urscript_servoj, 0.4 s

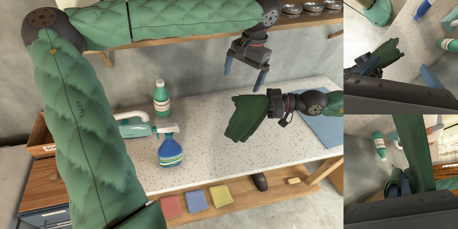R joints 98 66 -109 135 -87 1 170, 610 -92 300, 34 92 -21, -94 35 1, 5. L joints 113 25 -94 111 112 -90 27, 624 -56 401, -2 3 -100, 84 54 0, 110. Torso joints 756. Base. Camera 124 222 804, 68 -6 -73, -11 -99 -2
servoj([1.7101, 1.1586, -1.9109, 2.3631, -1.5132, 0.0235, 2.9755]) # right
rq_move(242) # right
servoj([1.9706, 0.4318, -1.6436, 1.9353, 1.9556, -1.5627, 0.4788]) # left
rq_move(0) # left
set_torso([0.756])
set_base([0.000, 0.000, 0.0000])

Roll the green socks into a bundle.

servoj([1.7906, 1.1421, -2.0025, 2.3639, -0.9368, -0.0032, 3.0500]) # right
rq_move(255) # right
servoj([1.9462, 0.4337, -1.6147, 1.9385, 1.9338, -1.5841, 0.2918]) # left
set_base([0.000, 0.000, -0.0001])
